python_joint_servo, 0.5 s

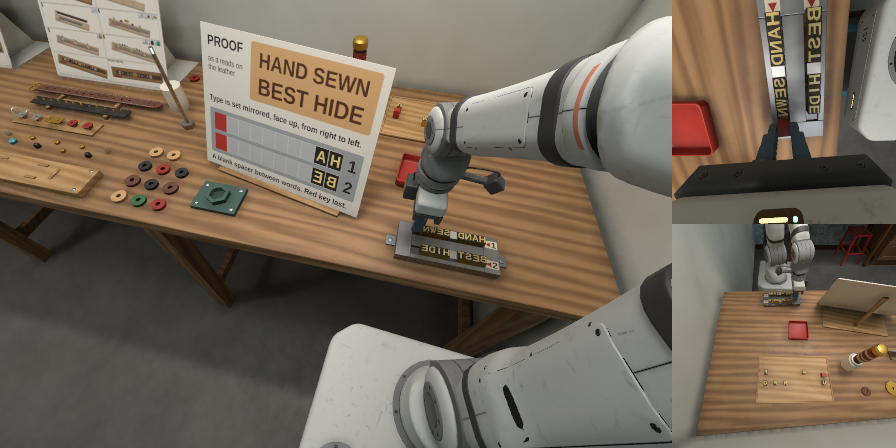R joints -20 -3 134 0 49 106, 361 108 57, 0 0 -100, -100 -5 0, 17. Torso joints 362. Base. Camera -8 170 541, 54 16 -83, 29 -96 0
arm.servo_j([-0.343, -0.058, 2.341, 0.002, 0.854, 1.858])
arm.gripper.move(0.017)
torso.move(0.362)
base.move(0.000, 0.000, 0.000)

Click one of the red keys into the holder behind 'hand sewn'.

arm.servo_j([-0.326, -0.049, 2.355, 0.002, 0.831, 1.841])
arm.gripper.move(0.009)
